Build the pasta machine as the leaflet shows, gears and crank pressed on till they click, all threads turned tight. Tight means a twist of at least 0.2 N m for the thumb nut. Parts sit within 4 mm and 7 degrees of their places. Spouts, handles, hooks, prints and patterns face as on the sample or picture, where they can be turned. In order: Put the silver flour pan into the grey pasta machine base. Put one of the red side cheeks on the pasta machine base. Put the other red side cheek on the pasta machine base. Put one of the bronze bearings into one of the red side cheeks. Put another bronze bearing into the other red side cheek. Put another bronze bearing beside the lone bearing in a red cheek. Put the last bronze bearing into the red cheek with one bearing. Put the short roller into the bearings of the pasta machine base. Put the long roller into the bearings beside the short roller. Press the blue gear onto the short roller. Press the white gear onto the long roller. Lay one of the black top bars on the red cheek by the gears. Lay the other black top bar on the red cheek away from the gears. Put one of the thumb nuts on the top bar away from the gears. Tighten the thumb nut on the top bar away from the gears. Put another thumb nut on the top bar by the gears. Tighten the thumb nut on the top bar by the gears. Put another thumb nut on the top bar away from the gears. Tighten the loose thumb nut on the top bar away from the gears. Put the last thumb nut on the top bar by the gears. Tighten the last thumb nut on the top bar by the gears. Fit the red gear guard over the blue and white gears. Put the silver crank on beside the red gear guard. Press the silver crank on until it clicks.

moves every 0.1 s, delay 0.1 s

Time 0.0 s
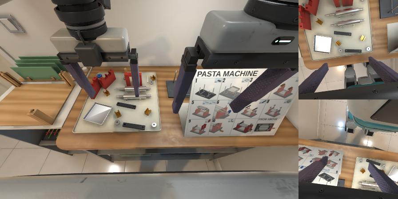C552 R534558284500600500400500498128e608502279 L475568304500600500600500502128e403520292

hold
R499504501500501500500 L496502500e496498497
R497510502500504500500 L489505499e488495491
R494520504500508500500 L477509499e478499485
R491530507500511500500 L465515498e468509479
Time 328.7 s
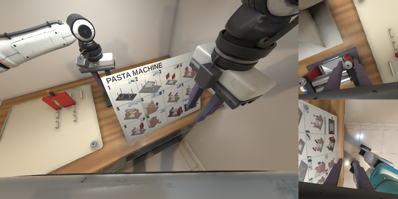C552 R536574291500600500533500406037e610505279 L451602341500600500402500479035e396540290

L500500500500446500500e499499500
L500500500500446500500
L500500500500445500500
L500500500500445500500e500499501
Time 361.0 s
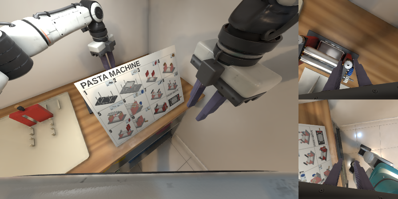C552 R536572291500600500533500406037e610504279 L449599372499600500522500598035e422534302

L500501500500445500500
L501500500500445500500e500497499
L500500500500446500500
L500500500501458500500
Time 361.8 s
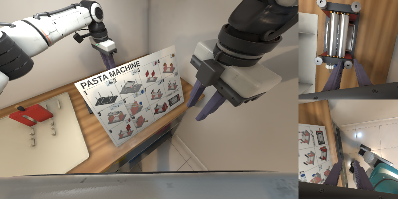C552 R536572291500600500533500406037e610504279 L449600372500600500422500563035e422534302

L500500500500500500465
hold
hold
hold
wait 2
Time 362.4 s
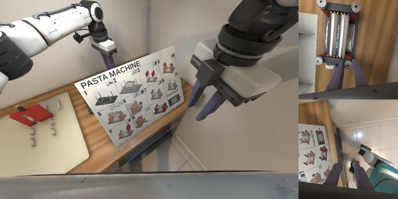C552 R536572291500600500533500406037e610504279 L449600372500600500422500563025e422534302

L500500500500513500500
L500500500500535500500
L500500500500549500500
L500500500500553500500e500498501
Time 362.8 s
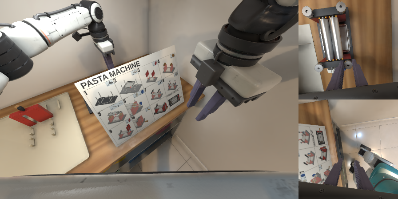C552 R536572291500600500533500406037e610504279 L449600372500600500448500585025e422535302

L500500500499554500500
L500500500499555500500
L500500500500555500500
L500500500500554500500e500497500
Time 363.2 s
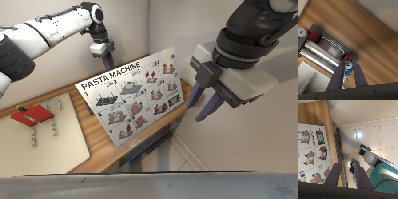C552 R536573291500600500533500406037e610505279 L449601372500600500517500598025e422536302

L500500500499554500500
L500500499499555500500
L500500499500555500500
L500500499500554500500
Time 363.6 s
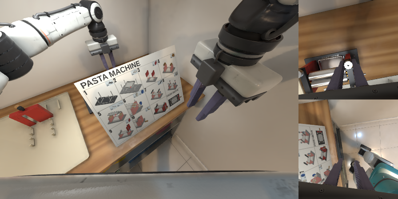C552 R536572291500600500533500406037e610504279 L449600372500600500589500545025e422534302

L500500499499554500500e502499500
L500499499499555500500
L500499499500555501500
L500499499500554500500
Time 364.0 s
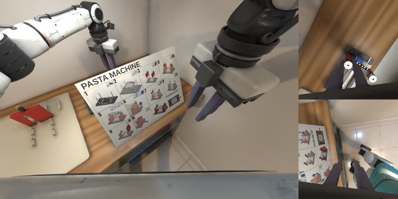C552 R536573291500600500533500406037e610504279 L449600372500600500593500464025e422535302

L499499499500554500500e500498501
L499499499500555500500
L499499499500554500500
L499499500500554501500
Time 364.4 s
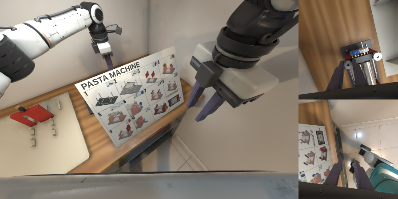C552 R536573291500600500533500406037e610504279 L449601372500600500546500411025e421536302

L499499500500554501500
L499499500500554500500e501498501
L499499500500555500500
L499499500500555500500
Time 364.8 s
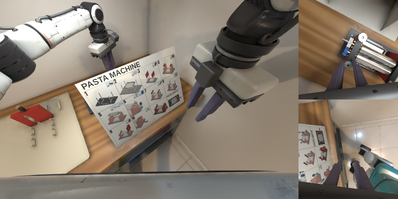C552 R536573291500600500533500406037e610504279 L449601372500600500457500410025e422536302

L499499500500554500500
L499499500500554500500e501497501
L499499500500554500500
L499499500500554500500
